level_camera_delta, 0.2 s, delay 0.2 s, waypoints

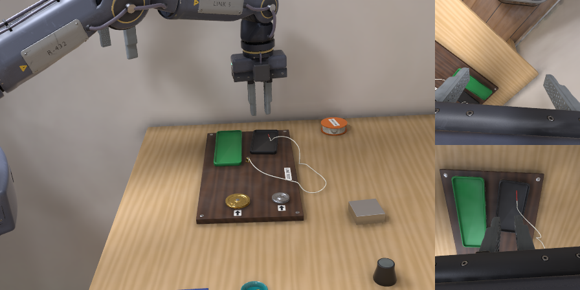R 61 473 1133, 0 100 0, 100 0 9, 20. L -222 310 1113, 0 100 0, -58 0 82, 110. Camera 568, -3 44 90, 100 7 0

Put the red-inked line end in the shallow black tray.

R488474492500500500535 L500500500500500500500
